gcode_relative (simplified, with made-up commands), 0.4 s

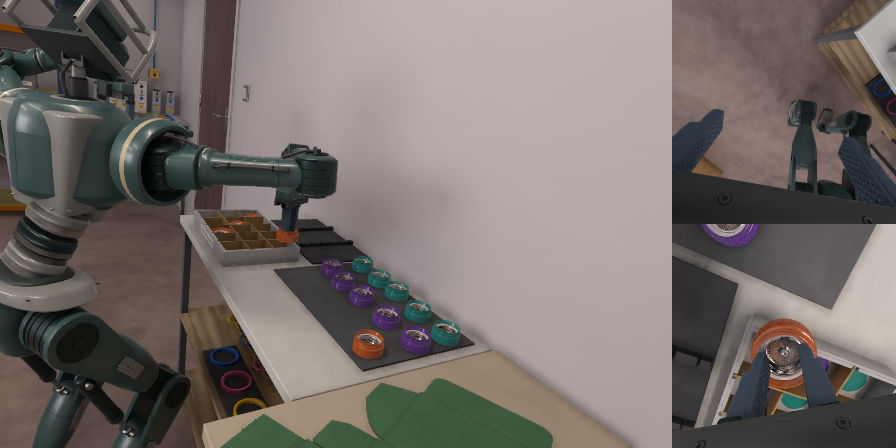R 413 -329 106, -1 0 -100, -100 -1 1, 29. L 358 302 301, 0 0 -100, 0 -100 0, 110. Base. Camera -597 -900 499, 88 37 -30, 43 -89 15

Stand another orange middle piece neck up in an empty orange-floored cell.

T1 G91 G1 X18.8 Y25.6 Z-14.2 A0.0 B0.0 C0.0 S33.1
